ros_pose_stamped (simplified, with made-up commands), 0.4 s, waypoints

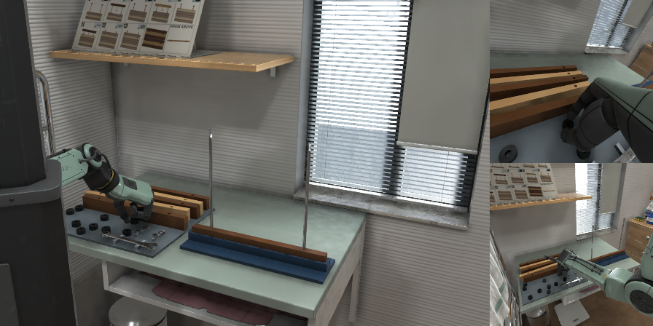R 497 -288 779, 36 0 -93, 0 -100 0, 7, tips 19 36 148, 21 74 150, 8 52 85, -14 48 75. Base. Camera -745 -152 1342, 89 -33 -31, -34 -94 1
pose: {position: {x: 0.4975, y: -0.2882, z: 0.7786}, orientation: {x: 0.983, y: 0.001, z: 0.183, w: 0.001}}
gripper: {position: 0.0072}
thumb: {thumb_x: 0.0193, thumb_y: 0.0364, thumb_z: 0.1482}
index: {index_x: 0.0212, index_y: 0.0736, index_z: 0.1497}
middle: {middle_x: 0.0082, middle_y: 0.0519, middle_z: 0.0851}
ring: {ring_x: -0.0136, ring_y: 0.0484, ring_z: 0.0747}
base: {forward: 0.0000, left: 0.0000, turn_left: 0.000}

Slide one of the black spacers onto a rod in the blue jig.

pose: {position: {x: 0.4519, y: -0.2904, z: 0.8559}, orientation: {x: 0.983, y: 0.002, z: 0.183, w: 0.001}}
gripper: {position: 0.0000}
thumb: {thumb_x: 0.0201, thumb_y: 0.0425, thumb_z: 0.1471}
index: {index_x: 0.0220, index_y: 0.0686, index_z: 0.1485}
middle: {middle_x: 0.0082, middle_y: 0.0522, middle_z: 0.0795}
ring: {ring_x: -0.0136, ring_y: 0.0494, ring_z: 0.0706}
base: {forward: 0.0000, left: 0.0000, turn_left: -0.001}
